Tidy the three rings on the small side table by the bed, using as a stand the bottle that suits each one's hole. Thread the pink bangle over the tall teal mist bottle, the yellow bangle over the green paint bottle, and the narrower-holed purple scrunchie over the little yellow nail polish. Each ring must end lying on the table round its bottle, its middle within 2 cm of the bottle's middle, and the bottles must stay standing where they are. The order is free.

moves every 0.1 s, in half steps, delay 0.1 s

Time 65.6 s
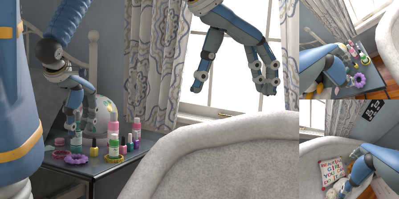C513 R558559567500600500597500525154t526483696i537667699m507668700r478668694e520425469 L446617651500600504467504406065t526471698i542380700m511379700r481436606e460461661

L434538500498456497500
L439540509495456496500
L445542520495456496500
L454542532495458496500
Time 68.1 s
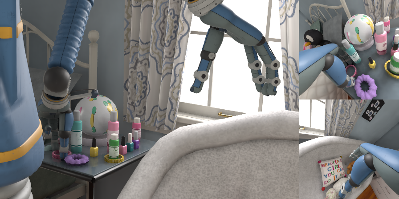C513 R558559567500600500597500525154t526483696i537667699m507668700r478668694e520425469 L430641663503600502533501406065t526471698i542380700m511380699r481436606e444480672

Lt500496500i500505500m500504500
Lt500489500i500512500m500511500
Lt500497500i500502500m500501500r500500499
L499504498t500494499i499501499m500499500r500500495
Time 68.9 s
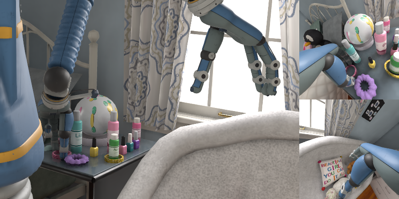C513 R558559567500600500597500525154t526483696i537667699m507668700r478668694e520425469 L430641663503600501533500406060t526469698i542383700m511383699r482435601e444479672

hold
Lr500499496
Lr500499496
L499502498
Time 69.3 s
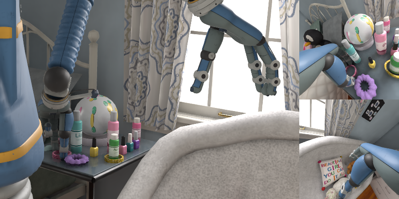C513 R558559567500600500597500525154t526483696i537667699m507668700r478668694e520425469 L430641663503600501533500406060t526469698i542383700m511383699r481434595e444479672

L499500498r500498497
hold
hold
Lt501492499r500499499
hold
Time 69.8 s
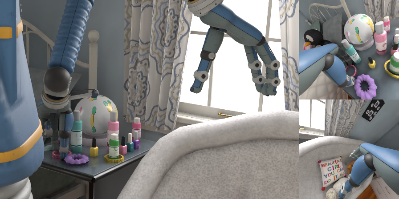C513 R558559567500600500597500525154t526483696i537667699m507668700r478668694e520425469 L430641663503600501533500406059t526469698i542383700m511383699r481431590e444479672

hold
L499496498
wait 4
Lt500497500i500501500m500501500
Lt500501500i500499500m500499500
Lt500502500i500498500m500498500
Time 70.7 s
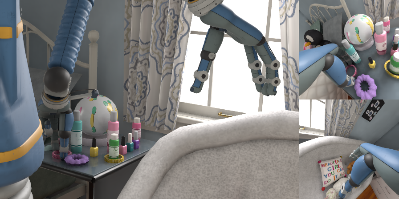C513 R558559567500600500597500525154t526483696i537667699m507668700r478668694e520425469 L430641663503600502533501406060t526469698i542383700m512383699r481431590e444479672

Lt500503500i500497500m500497500
Lt500503500i500497500m500497500
Lt500502500
Lm500498500
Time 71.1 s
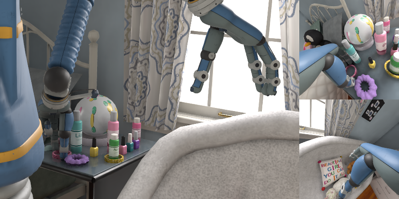C513 R558559567500600500597500525154t526483696i537667699m507668700r478668694e520425469 L430641663503600502533500406066t526472698i542379700m512380699r481431590e444479672

hold
L499496498500496500500
L499492498500490500500
L500492500500480500500
L500492500500468500500r500501502
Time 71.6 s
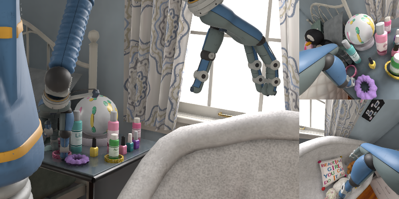C513 R558559567500600500597500525154t526483696i537667699m507668700r478668694e520425469 L430641663503600502535500406068t526473698i542379700m512378699r481431590e444479672

L500494500500460500500r500502508
L499496498500456500500r500503509
L500496497500458500500r500502508
L499498496500460500500r500501507
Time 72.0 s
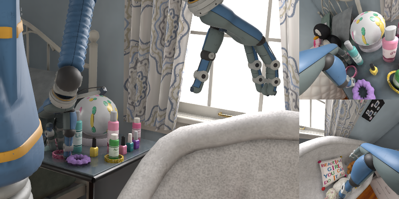C513 R558559567500600500597500525154t526483696i537667699m507668700r478668694e520425469 L430640664503600503556501417068t526473698i542379700m512378699r481434599e443477673

L500500497499470498500r500501505
L499504498499480498500r500501504
L499504498
hold
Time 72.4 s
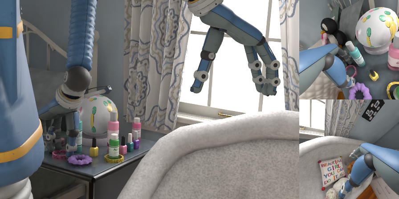C513 R558559567500600500597500525154t526483696i537667699m507668700r478668694e520425469 L431641664503600503570500428068t526473698i542379700m512378699r482436605e441477674

L498500497500500500500
Lt500498500i499502500m499501501r500500501
Lt500490500i499510500m499509500
Lt500488500i500512500m500511500
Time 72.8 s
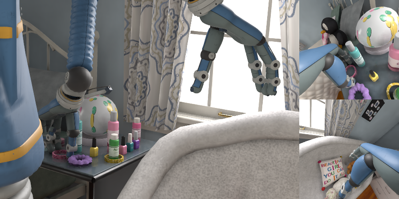C513 R558559567500600500597500525154t526483696i537667699m507668700r478668694e520425469 L431641664502600503570500429067t526473698i542379700m511379699r482436606e441477674

Lt500489500i500505500m500510500
Lt500500499m500499500
Lt500497499i499502499m500500499r500500499
Lt501494499i500504499m500501499r500500495
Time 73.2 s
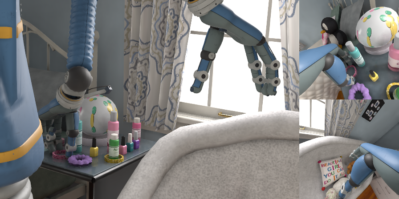C513 R558559567500600500597500525154t526483696i537667699m507668700r478668694e520425469 L431641663503600503570500429055t526467698i542387700m511386699r482436606e441477674

hold
Lt501493499m500502500r500500495
Lr500500495
hold
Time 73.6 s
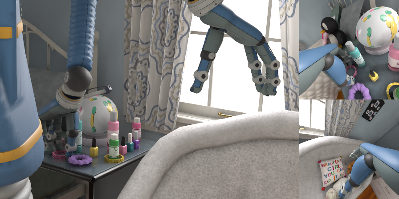C513 R558559567500600500597500525154t526483696i537667699m507668700r478668694e520425469 L431641663503600503570500429053t526467698i542387700m511386699r482436600e441477674

Li499504499m500502500r500499496
Lr500499496
L496498498
L496490498r500499496
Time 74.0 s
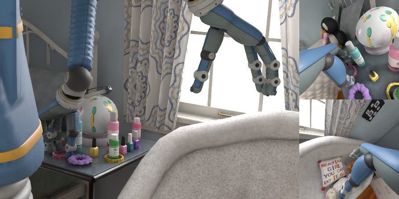C513 R558559567500600500597500525154t526483696i537667699m507668700r478668694e520425469 L431641663503600503570500429053t526467698i542387699m511387699r482435595e441477674

L498480497
L498460497r500498497
L499438498e476456511
L499414498r500498499e462434516
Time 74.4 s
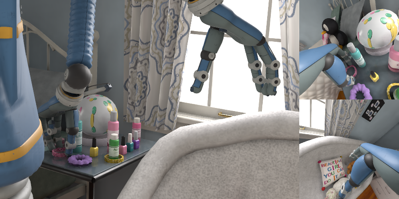C513 R558559568500600500597500525154t526483696i537667699m507668700r478668694e520425469 L431637663503600503570500429053t526467698i542387699m511387699r481433591e440475675

L499396498
L499382498
L501378502e435406514
L504380509e422414514
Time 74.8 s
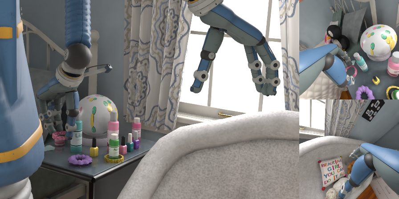C513 R558559567500600500597500525154t526483696i537667699m507668700r478668694e520425469 L431620663503600502570499429053t526467698i542387699m511387699r481431590e432462678

L511388517e428420507
L522404536e446426498
L536420553e466434491
L543450563
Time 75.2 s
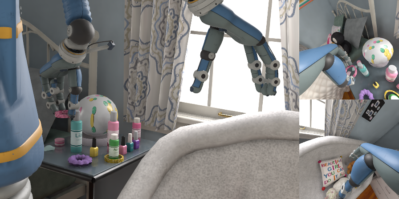C513 R558559567500600500597500525154t526483696i537667699m507668700r478668694e520425469 L433603667503600502570499429053t526467698i542387699m511387699r481431590e418447680

L542476561
L532496549
L523502533
L511500517
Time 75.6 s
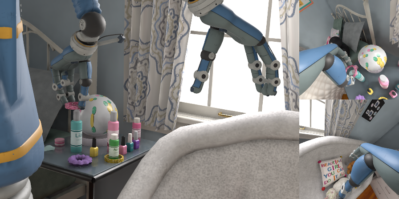C513 R558559567500600500597500525154t526483696i537667699m507668700r478668694e520425469 L439599676502600502570499429053t526467698i542387699m511387699r481431590e415440679

hold
hold
hold
hold
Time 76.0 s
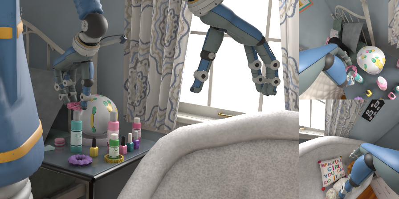C513 R558559567500600500597500525154t526483696i537667699m507668700r478668694e520425469 L441599678502600502570500429053t526467698i542387699m511387699r481431590e416441678

L499508498
L499520498
L499540498499500498500
L499556498498500497500
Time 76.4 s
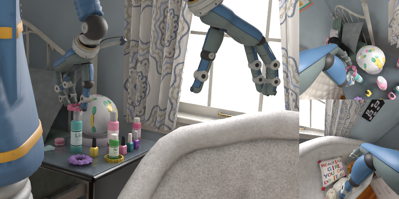C513 R558559567500600500597500525154t526483696i537667699m507668700r478668694e520425469 L441602678502600503570500429053t526467698i542387699m511387699r481431590e417442679

L497576500496500495500
L497590500496500495500e527576509
L497600500496500495500
L496602498495500494500
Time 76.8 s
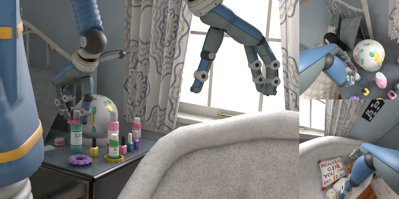C513 R558559567500600500597500525154t526483696i537667699m507668700r478668694e520425469 L441615679504600501570498429053t526467698i542387699m511387699r481431590e422451680

L496598498
L496590498495502494500
L497574500
L499556498495502496500
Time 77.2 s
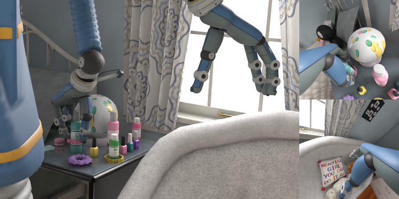C513 R558559567500600500597500525154t526483696i537667699m507668700r478668694e520425469 L441633679506600499570495429053t526467698i542387699m511387699r481431590e428464679

L499534498
L499518498t501495500i500503500
Lt500498500i500501500m500501500
Lt500501500i500499500m500499500
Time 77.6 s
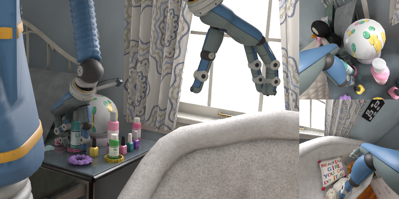C513 R558559567500600500597500525154t526483696i537667699m507668700r478668694e520425469 L441640679507600497570493428054t527467698i542387700m511387699r481431590e431470679

Lt500502500i500498500m500498500
Lt500503500i500497500m500496500
Lt500504500i500495500m500495500r500500501
Lt500502500i500495500m500496500r500502507
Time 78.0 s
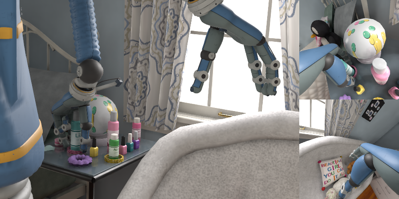C513 R558559567500600500597500525154t526483696i537667699m507668700r478668694e520425469 L441640679507600497570493428059t526469698i542384700m511383699r481431590e431471679

Lm500497500r500502508
Lr500502508
Lr500502507
Lr500501506
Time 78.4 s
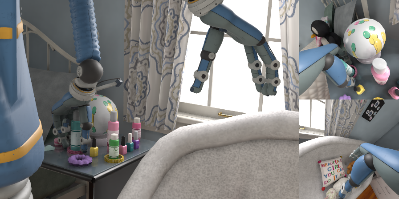C513 R558559567500600500597500525154t526483696i537667699m507668700r478668694e520425469 L441640679507600497570493428065t526471698i542380700m511380700r482434598e431471679

Lr500501505
hold
Lr500500502
hold
hold
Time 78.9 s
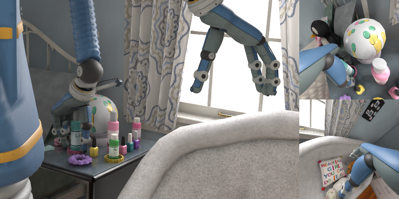C513 R558559567500600500597500525154t526483696i537667699m507668700r478668694e520425469 L441640679507600497570493428065t526471698i542380700m511380700r482435606e431471679

L498486497502498499500
L498472497
L498450497502496499500
L498432497e469458509
L500410497503494500500e456444511
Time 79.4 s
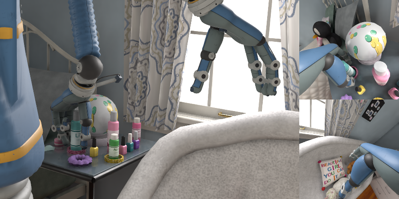C513 R558559567500600500597500525154t526483696i537667699m507668700r478668694e520425469 L441635679508600498570493429065t526471698i542380700m511380700r482435606e429468680

L499394496503494500500e449436509
L500384497504494502500
L498380494504494502500
L502382483504494502500
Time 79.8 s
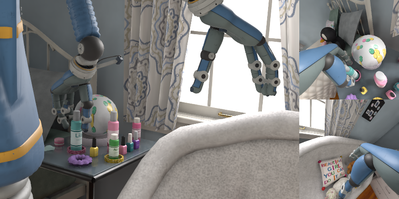C513 R558559567500600500597501525154t526483696i537667699m507668700r478668694e520425469 L441618678508600499573493432065t526471698i542380700m511379700r482435606e419457682

L506388468504492502500
L512406443504492502500
L518428421504492502500e541470481
L521458411504494502500e564494482
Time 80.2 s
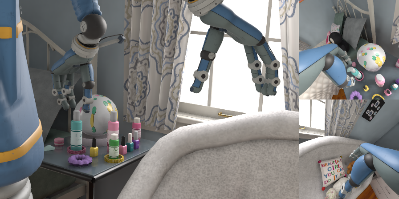C513 R558559567500600500597500525154t526483696i537667699m507668700r478668694e520425469 L442600673508600501576494435065t526471698i542380700m511379700r482435606e412444680

L519482415504496502500
L514500432
L510506450500498500500
L505504471
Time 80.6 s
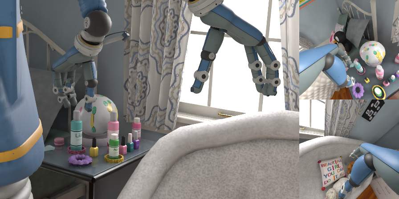C513 R558559567500600500597500525154t526483696i537667699m507668700r478668694e520425469 L445597661507600505577497436065t526471698i542380700m511379700r482435606e424443677

L501502484
hold
hold
hold
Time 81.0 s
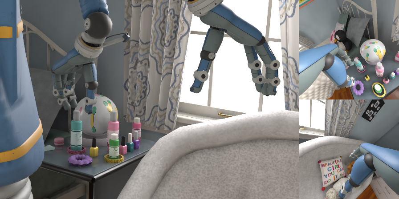C513 R558559568500600500597500525154t526483696i537667699m507668700r478668694e520425469 L446598658507600504578497437065t526471698i542380700m511379700r482435606e427444676

hold
hold
Lt500501500i499497500m500501500
Lt500511502i497486503m499514495
Lt500526502i493472502m497536469
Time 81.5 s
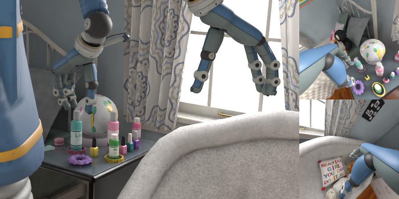C513 R558559567500600500597500525154t526483696i537667699m507668700r478668694e520425469 L446598658507600504578497437065t526471698i542379700m511380700r482435606e427444676

Lt501537500i489464499m499546439
Lt501529498i491470496m501531432
Lt500520496i492483495m502510458
Lm501502484
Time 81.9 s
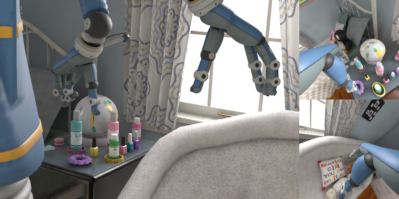C513 R558559567500600500597500525154t526483696i537667699m507668700r478668694e520425469 L446598658507600504578497437098t527508699i531340700m510429638r482435606e427444676

Lm500501495
Lt500502499
hold
hold
